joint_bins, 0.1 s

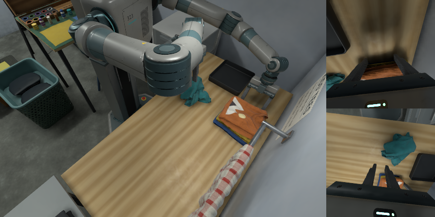R joints 106 19 -102 130 -90 79 -56, 440 -34 989, 14 -3 -99, 24 97 0, 32. L joints 70 22 -76 60 86 -77 -67, 747 112 813, -2 -31 -95, 98 -18 4, 99. Torso joints 707. Base. Camera 625 -614 1608, -30 49 -82, 86 51 0

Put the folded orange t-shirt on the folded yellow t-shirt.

128 128 128 128 128 128 128 64 128 128 128 132 127 128 132 198 128 128 128 128
